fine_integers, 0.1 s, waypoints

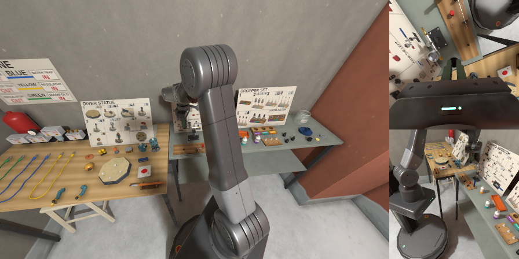R 347 461 167, 0 0 -100, -92 -39 0, 10. Base. Head 36 42. Camera -103 52 681, 60 44 -67, 59 -80 0
34722,46078,16666,26112,-17392,-17,1044,0,0,0,6361,7375

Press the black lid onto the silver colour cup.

40086,46559,17466,26206,-17429,-154,0,-17,-25,-2,6289,7315
